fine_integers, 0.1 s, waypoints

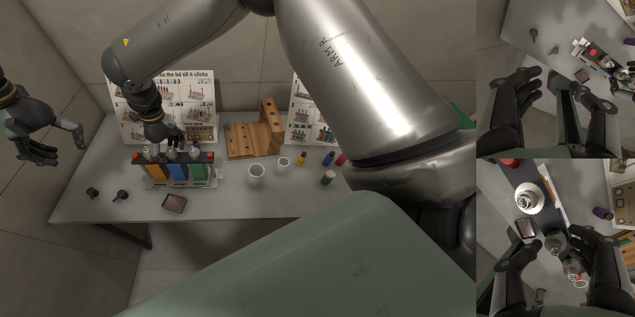R 550 9 178, -1 0 -100, 69 -72 0, 44, tips 0 -32 145, 23 29 147, 0 30 147, -23 29 146. L 557 231 301, 0 0 -100, 7 -100 0, 44, tips 0 32 145, 23 -30 147, 0 -30 147, -23 -30 147. Base. Head -26 55. Camera 121 -30 666, 51 -25 -82, -43 -90 0
54965,907,17790,29152,11685,-126,4389,0,-3158,14518,2303,2920,14670,0,3002,14703,-2303,2943,14632,55709,23062,30053,31347,1123,47,4416,0,3166,14476,2303,-3031,14652,0,-3020,14661,-2303,-3013,14657,0,0,0,-4460,9594

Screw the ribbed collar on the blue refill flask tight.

55029,898,17910,27323,15460,-139,4427,0,-3207,14511,2303,2915,14672,0,2997,14703,-2303,2927,14666,55698,23088,30120,31384,1016,35,4447,0,3136,14474,2303,-3133,14634,0,-3054,14655,-2303,-2924,14699,36,60,0,-4375,9594
